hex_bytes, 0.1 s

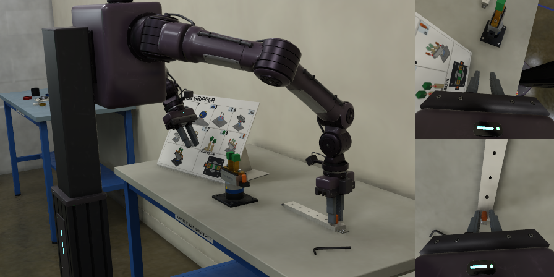R 316 590 1581, 0 100 0, 75 0 66, 20. L -77 476 2050, 39 82 -42, -73 -1 -68, 24. Base. Camera 621, -1 22 98, 100 5 0

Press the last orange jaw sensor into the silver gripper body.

800800800800800800FF0800800800800800800C90800800800
